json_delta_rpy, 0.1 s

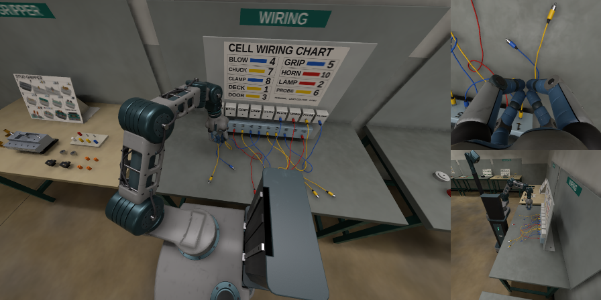R 39 -435 160, -12 0 -99, 78 -62 -9, 10, tips 0 -15 157, 14 0 157, 0 14 157, -14 0 157. Base. Head -83 52. Camera -51 88 736, 7 -62 -78, -99 -12 0

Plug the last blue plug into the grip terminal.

{"arm": {"position": {"x": 0.4, "y": 3.1, "z": -2.2}, "rotation": {"roll": 2.5, "pitch": 1.1, "yaw": 7.9}}}
